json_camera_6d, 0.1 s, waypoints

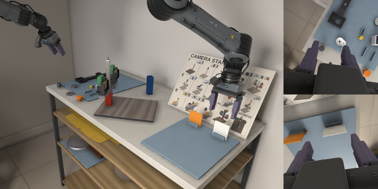R 317 65 868, -8 93 35, 68 31 -66, 81. L -468 -237 1252, 20 60 77, 89 21 -40, 48. Base. Camera 511, 4 -92 -39
{"right": {"position": [0.317, 0.065, 0.868], "rotation": [0.729, -0.187, 0.659, 0.680, 0.311, -0.664], "gripper": 0.081}, "left": {"position": [-0.468, -0.237, 1.252], "rotation": [0.401, -0.771, 0.495, 0.893, 0.210, -0.397], "gripper": 0.048}, "base": [0.000, 0.000, 0.000]}

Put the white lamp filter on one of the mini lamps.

{"right": {"position": [0.325, 0.069, 0.862], "rotation": [0.724, -0.196, 0.662, 0.686, 0.306, -0.660], "gripper": 0.081}, "left": {"position": [-0.467, -0.237, 1.252], "rotation": [0.401, -0.771, 0.495, 0.894, 0.210, -0.397], "gripper": 0.048}, "base": [0.000, 0.000, 0.000]}
